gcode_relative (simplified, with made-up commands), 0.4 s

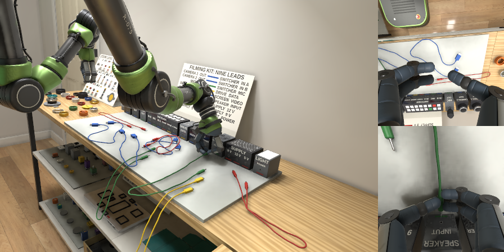R 606 -93 26, 1 0 -100, -6 100 0, 0, tips 0 -9 126, 12 8 130, -12 9 130. L 370 370 230, 0 0 -100, 18 98 0, 20, tips 0 19 130, 12 -18 131, -12 -18 131. Base. Camera -97 -672 447, 68 66 -33, 71 -70 7

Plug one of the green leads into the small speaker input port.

T1 G91 G1 X11.3 Y-0.2 Z0.1 A0.0 B0.0 C0.0 S0.0
T2 G91 G1 X0.0 Y0.0 Z0.0 A0.0 B0.0 C0.0 S20.7
